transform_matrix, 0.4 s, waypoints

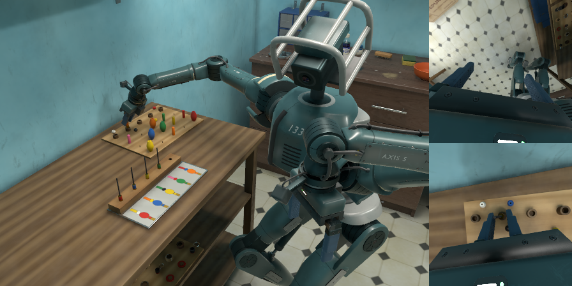R 506 -630 58, 34 -36 -87, -72 -69 0, 26. L 270 379 281, 0 0 -100, 0 -100 0, 110. Base. Camera 611 828 822, -27 -80 -53, -94 33 -2
right matrix: 0.604 -0.720 0.342 0.506 -0.626 -0.694 -0.355 -0.630 0.493 0.000 -0.870 0.058; gripper: 0.026
left matrix: 1.000 0.002 0.001 0.270 0.002 -1.000 0.000 0.379 0.001 0.000 -1.000 0.281; gripper: 0.110
base: 0.000 0.000 0.000

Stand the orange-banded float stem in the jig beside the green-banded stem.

right matrix: 0.610 -0.710 0.352 0.509 -0.620 -0.704 -0.347 -0.633 0.494 -0.007 -0.869 0.050
